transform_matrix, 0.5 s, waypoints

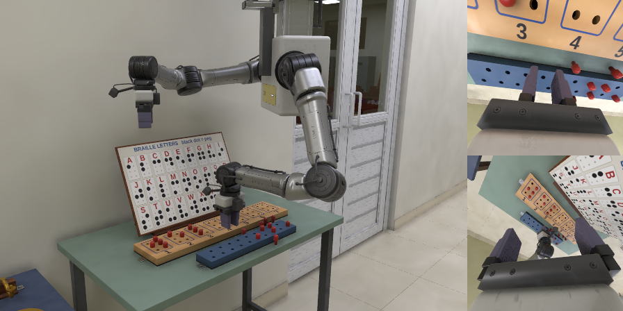R 540 177 396, 0 0 -100, 0 -100 0, 94. L 271 227 53, 0 0 -100, -82 -57 0, 26. Base. Camera 457 1499 581, -15 -96 -22, -99 15 1
right matrix: 1.000 0.000 0.000 0.540 0.000 -1.000 0.000 0.177 0.000 0.000 -1.000 0.396; gripper: 0.094
left matrix: 0.568 -0.823 0.003 0.271 -0.823 -0.568 0.001 0.227 0.001 -0.002 -1.000 0.053; gripper: 0.026
base: 0.000 0.000 0.000

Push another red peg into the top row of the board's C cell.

left matrix: 0.568 -0.823 0.000 0.180 -0.823 -0.568 0.000 0.252 0.000 0.000 -1.000 0.047
